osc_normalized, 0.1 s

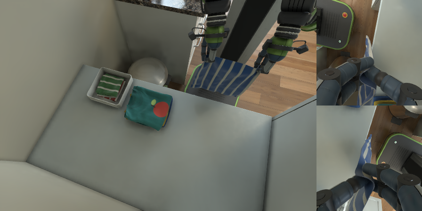R 395 -122 277, 5 3 -100, -86 -50 -6, 0, tips 0 -7 143, 12 -1 144, -12 0 145. L 367 76 278, 5 1 -100, 98 19 5, 0, tips 0 2 144, 12 -2 147, -12 -3 147. Base. Camera 847 -91 831, -32 -20 -93, -43 90 -5

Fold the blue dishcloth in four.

[0.000, 0.000, 0.000, 0.000, 0.000, 0.000, 1.00, 0.000, 0.000, 0.000, 0.000, 0.000, 0.000, 0.000, 0.000, 0.000, 0.000, 0.000, 0.000, 0.000, 0.000, 0.000, 1.00, 0.000, 0.000, 0.000, 0.000, 0.000, 0.000, 0.000, 0.000, 0.000, 0.000, 0.000, 0.000]
